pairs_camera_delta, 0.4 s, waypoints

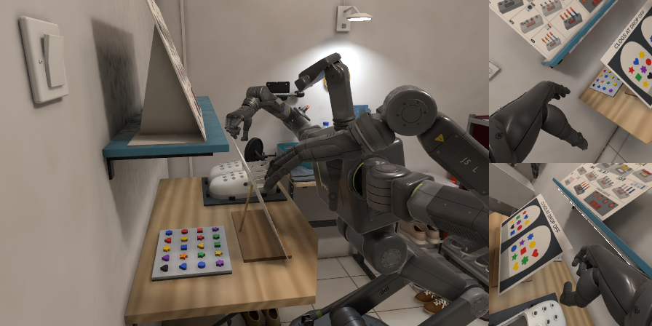R -23 -76 1215, -19 98 -2, -48 -11 -87, 21, tips 17 22 106, 17 72 108, 6 43 74, -10 40 66, -22 39 60. L 105 54 625, -26 90 36, 91 35 -21, 96, tips 15 12 123, 21 -106 124, 4 -106 125, -13 -107 122, -28 -104 102. Base. Camera 514, -1 -96 -29

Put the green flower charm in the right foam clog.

R: position x=-42 y=+75 z=+9 rotation rx=-7.0 ry=-11.9 rz=+2.2 thumb thumb_x=+0 thumb_y=+0 thumb_z=+0 index index_x=-1 index_y=+0 index_z=+0 middle middle_x=+0 middle_y=+0 middle_z=+0 ring ring_x=+0 ring_y=+0 ring_z=+1 little little_x=+0 little_y=+0 little_z=+0 | L: position x=-1 y=+0 z=+0 rotation rx=+0.0 ry=+0.0 rz=+0.0 | base forward=+0 left=+0 turn_left=+0.0
